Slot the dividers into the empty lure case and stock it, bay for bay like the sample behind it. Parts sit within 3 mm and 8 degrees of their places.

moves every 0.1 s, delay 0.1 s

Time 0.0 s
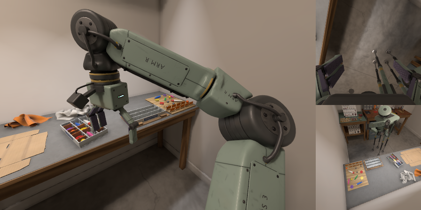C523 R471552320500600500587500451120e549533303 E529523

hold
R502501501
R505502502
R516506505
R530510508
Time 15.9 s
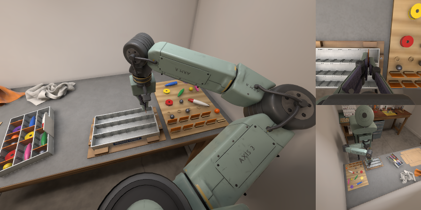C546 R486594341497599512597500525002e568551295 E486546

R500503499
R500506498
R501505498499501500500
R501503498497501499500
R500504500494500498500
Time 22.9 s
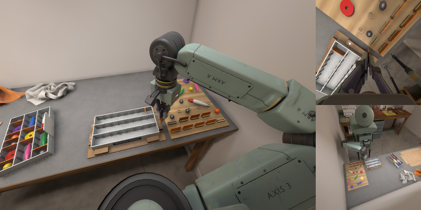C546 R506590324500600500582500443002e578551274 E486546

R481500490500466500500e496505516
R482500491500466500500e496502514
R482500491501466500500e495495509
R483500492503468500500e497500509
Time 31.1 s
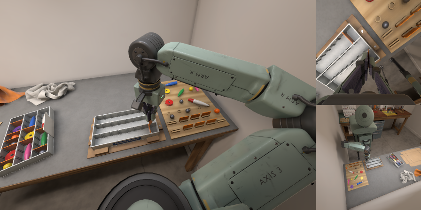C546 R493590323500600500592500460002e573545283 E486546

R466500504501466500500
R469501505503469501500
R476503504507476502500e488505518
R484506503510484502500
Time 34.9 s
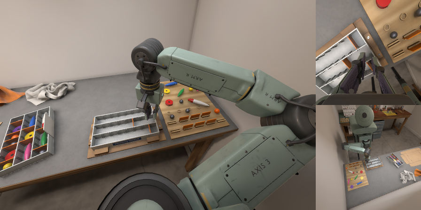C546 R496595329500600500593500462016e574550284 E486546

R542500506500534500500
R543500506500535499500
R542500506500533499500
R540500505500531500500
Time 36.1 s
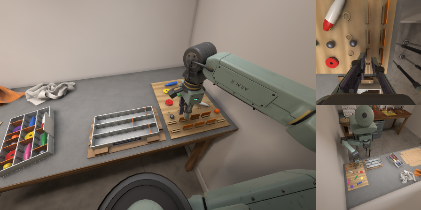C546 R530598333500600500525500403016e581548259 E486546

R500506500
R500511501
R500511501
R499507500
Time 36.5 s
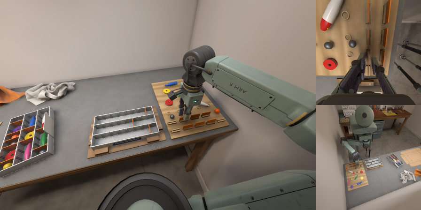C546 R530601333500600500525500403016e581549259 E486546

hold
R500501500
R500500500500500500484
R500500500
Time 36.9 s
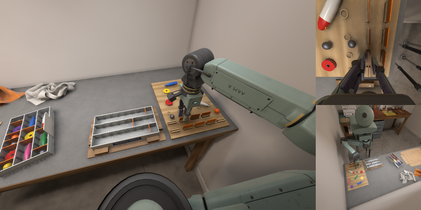C546 R530603333500600500525500403016e582550259 E486546

hold
hold
hold
hold
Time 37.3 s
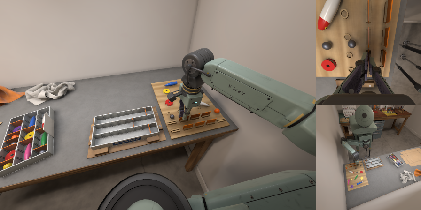C546 R530603333500600500525500403002e582550259 E486546

hold
hold
R500493500
R500486500
R499477500500499500500
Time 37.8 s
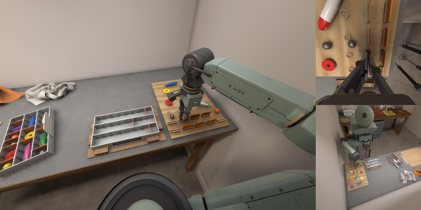C546 R530602333500600500525500403002e581549259 E486546

R496471501500497500500
R485478500499490500500
R473489501500482500500e494494518
R461497501500474500500e493498527
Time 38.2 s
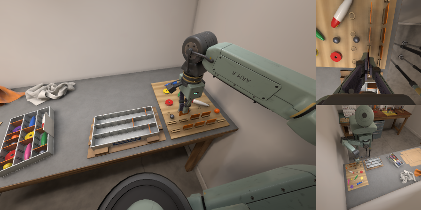C546 R527591333500600500532500405002e580545262 E486546

R453499501500469501500e491501536
R448500501500466501500
R448501501500465500500
R449501501500466500500
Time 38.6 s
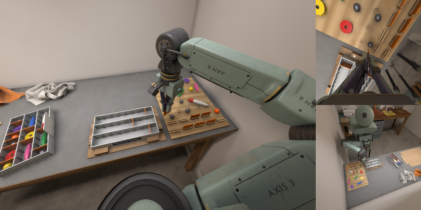C546 R508591334500600500569500428002e576545276 E486546

R449500502500466501500
R448500502500465501500
R449500501500465501500e470501542
R450500501501466500500
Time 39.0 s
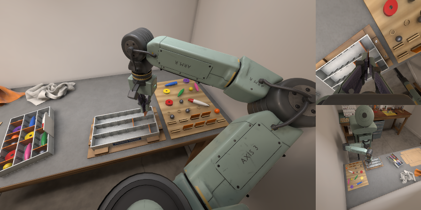C546 R485591334501600500596499472002e565546296 E486546

R455500502503470500500
R464503502507476502500
R476506501510484503500
R488507500508492502500
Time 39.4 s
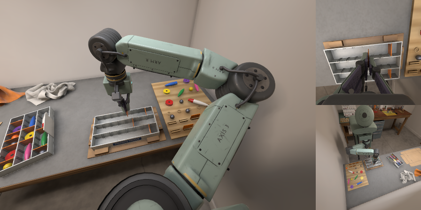C546 R466591335500600505598499517002e553547311 E486546

R497507500503498501500
hold
R501501501
hold
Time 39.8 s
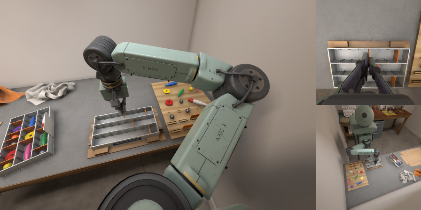C546 R463594335497599512597500525002e552548312 E486546

hold
R501503499
R501505498
R501505497
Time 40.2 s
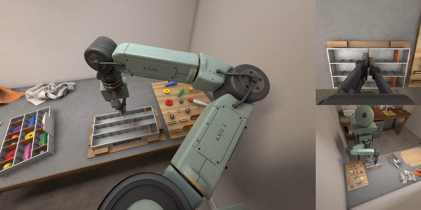C546 R463595335497599511597500524002e553548312 E486546

R501503498498500500500
R500504500494500499500
R499506503492500498500
R499509503493500498500
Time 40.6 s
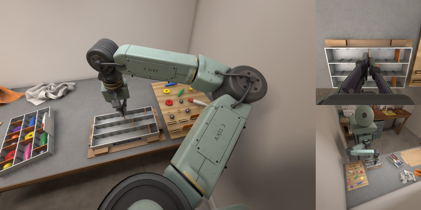C546 R463596335498600506597500524002e552549312 E486546

R499510502496500499500
R500509501498500499500
R500507501
R500504500
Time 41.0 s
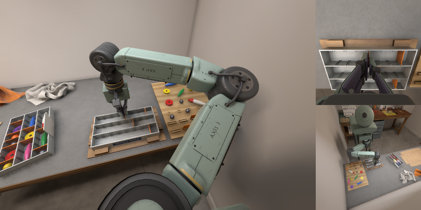C546 R463600335500600500597500524002e550552315 E486546

hold
hold
R500500500500500500510
hold
hold
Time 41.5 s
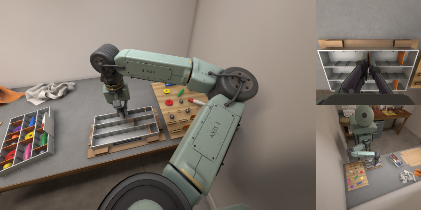C546 R463601335500600500597500524002e550552315 E486546

hold
hold
hold
hold
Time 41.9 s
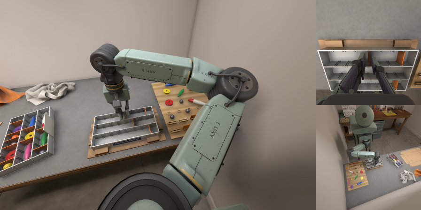C546 R463601335500600500597500524016e550552315 E486546

hold
hold
hold
hold
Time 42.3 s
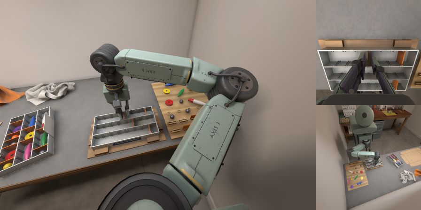C546 R463601335500600500597500524016e550552315 E486546

hold
hold
hold
R501494500
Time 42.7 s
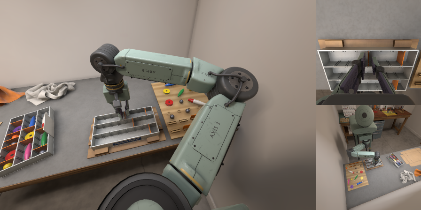C546 R463601335500600500597500524016e550552315 E486546

R504488499500502500500
R514485497500509500500
R526487495500517500500
R540493493500526500500
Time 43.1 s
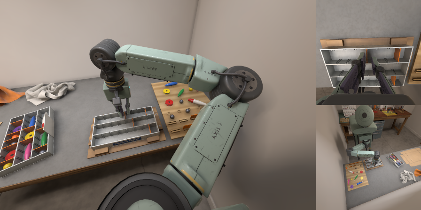C546 R466597335500600500598500519016e552550313 E486546

R549498491500531500500e537494456
R553500490500534500500e537495449
R552499490499534500500e532497449
R552500490499534500500
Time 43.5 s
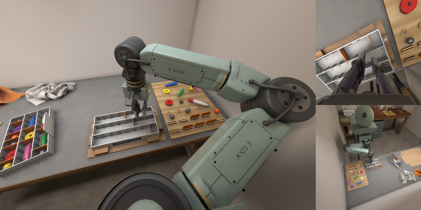C546 R486595331500600501597500475016e567548295 E486546

R552500490500534500500
R553500490500534499500
R553500490499534499500
R552500490499534500500
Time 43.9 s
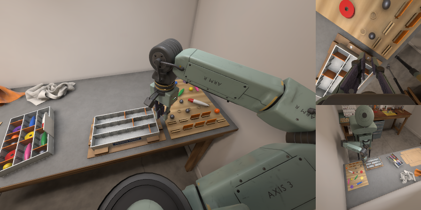C546 R509595327500600501571501430016e579548271 E486546

R550501491499532500500e506498452
R538504493500524499500
R527507495500518499500
R514508498500509499500
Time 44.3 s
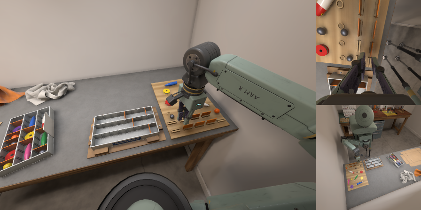C546 R529596323499600500533500406016e582548251 E486546

R505507500500503499500
R500504500
hold
hold
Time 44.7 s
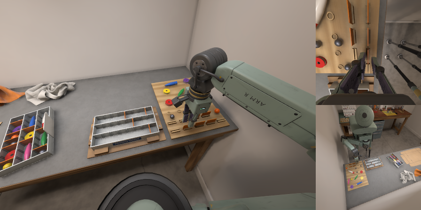C546 R533598322500600500525500403016e582549248 E486546

R500506500
R500511500
R500510501
R500507501
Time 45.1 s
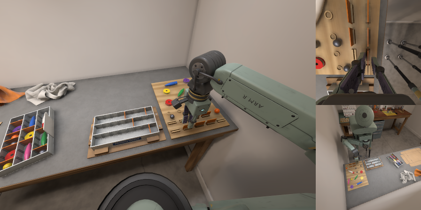C546 R533601322500600500525500403016e583550248 E486546

hold
R500501500
R500500500500500500484
hold
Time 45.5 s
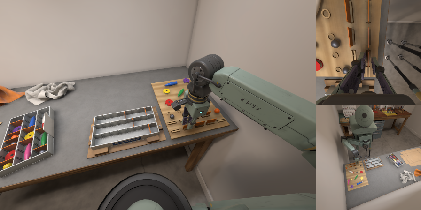C546 R533603323500600500525500403016e583551248 E486546

hold
hold
hold
hold
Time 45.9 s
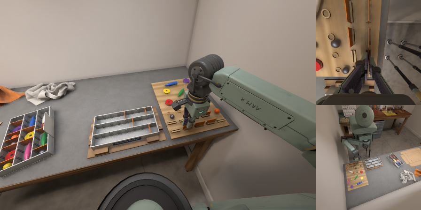C546 R533603323500600500525500403002e583551248 E486546

hold
hold
R500494500
R500486500
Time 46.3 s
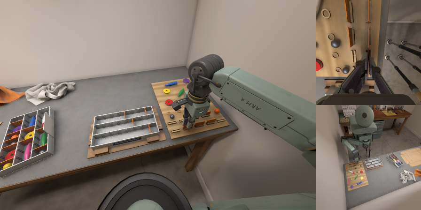C546 R533602323500600500525500403002e583551248 E486546

R499476499500499500500
R496471499500497500500
R487478498499490500500
R477488496499482500500
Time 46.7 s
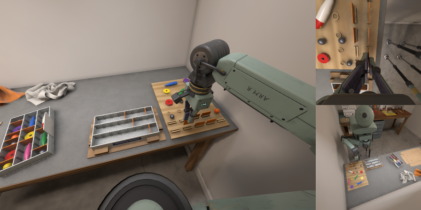C546 R532592322500600501528500404002e582548248 E486546

R467496495500474500500
R461500494500468500500e498501527
R457501493500465500500
R456500493499465501500
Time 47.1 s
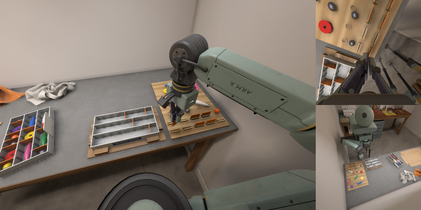C546 R517590320501600500565500424002e581547257 E486546

R457500493499466501500
R458500493500466501500
R458500493500466501500e486501541
R458500493500466501500
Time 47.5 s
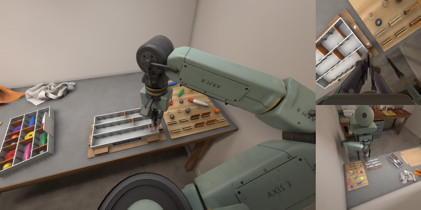C546 R498590317501600500594499466002e577549275 E486546

R457501493501466500500
R460501494503468500500
R470503495507476501500
R481505497510485503500
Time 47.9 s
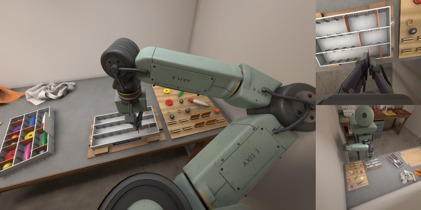C546 R480591314501600504599499515002e568548294 E486546

R490507499507492503500
R497507500502497501500
R500504501
hold
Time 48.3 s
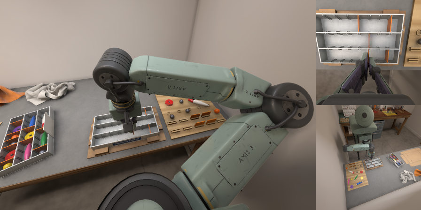C546 R477594313497599512597500525002e567551297 E486546

R500500500
hold
R500501499
R501503498e502499497
R502505498e503500496
R501504498
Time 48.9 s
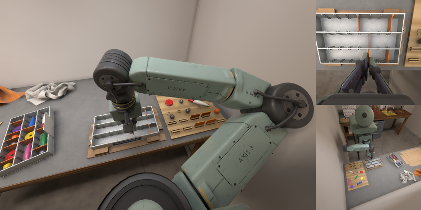C546 R477594313497599511597500525002e567550297 E486546

R500503498498500500500
R500504500495500499500
R500507503492500498500
R499510503492500498500
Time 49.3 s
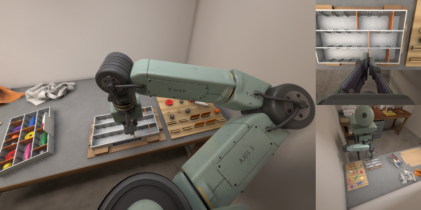C546 R477596313498600508597500525002e567551297 E486546

R499510502495500499500
R500509501
R500507500
R500504500
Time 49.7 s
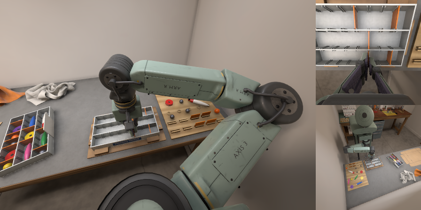C546 R477600314500600500597500525002e565553300 E486546

hold
hold
hold
R500500500500500500510
hold
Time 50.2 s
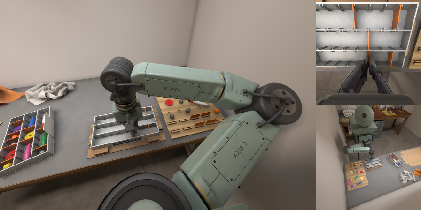C546 R477601314500600500597500525002e566553300 E486546

hold
hold
hold
hold
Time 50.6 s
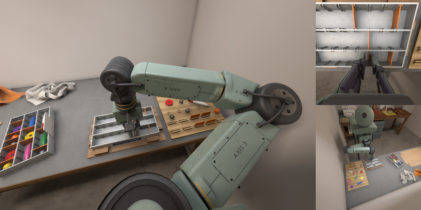C546 R477601314500600500597500525016e566553300 E486546

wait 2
R501494500500501500500
R504488501500503500500
R514486505500510500500
R525487509500517500500
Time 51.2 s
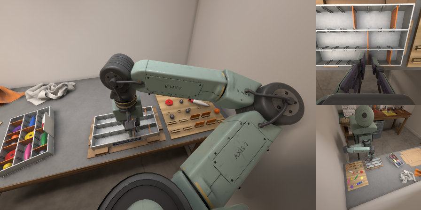C546 R478598314500600500597500523016e566552299 E486546

R538492513500525500500e521497463
R546498516500531499500
R550500517500534499500
R551500517500534500500
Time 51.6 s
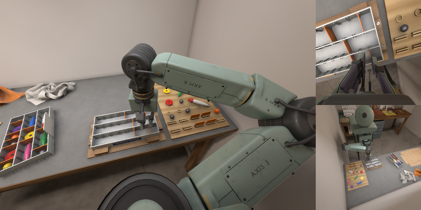C546 R493595319500600500599500488016e574552285 E486546

R552500518500535500500
R552500518500535499500e510496463
R550500517500534499500e506494468
R551500517500534499500e504495473
